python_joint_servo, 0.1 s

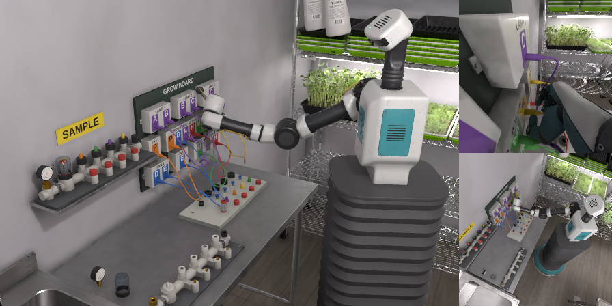R joints 53 9 49 -44 -94 127, 613 -471 230, 46 -36 -81, -61 -79 0, 11, tips 18 28 107, 17 66 108, 7 43 74, -10 40 67, -22 40 58. Torso joints 430. Base. Camera 401 1496 975, 6 -91 -40, -100 -6 0
arm.servo_j([0.927, 0.161, 0.864, -0.761, -1.634, 2.209])
arm.gripper.move(0.011)
arm.move_thumb(0.018, 0.028, 0.107)
arm.move_index(0.017, 0.066, 0.108)
arm.move_middle(0.007, 0.043, 0.074)
arm.move_ring(-0.010, 0.040, 0.067)
arm.move_little(-0.022, 0.040, 0.058)
torso.move(0.430)
base.move(0.000, 0.000, 0.000)

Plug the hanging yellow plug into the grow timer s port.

arm.servo_j([0.884, 0.158, 1.003, -0.767, -1.711, 2.145])
arm.gripper.move(0.010)
arm.move_thumb(0.017, 0.029, 0.106)
arm.move_index(0.018, 0.064, 0.108)
arm.move_middle(0.007, 0.044, 0.075)
arm.move_ring(-0.010, 0.040, 0.066)
arm.move_little(-0.021, 0.039, 0.059)
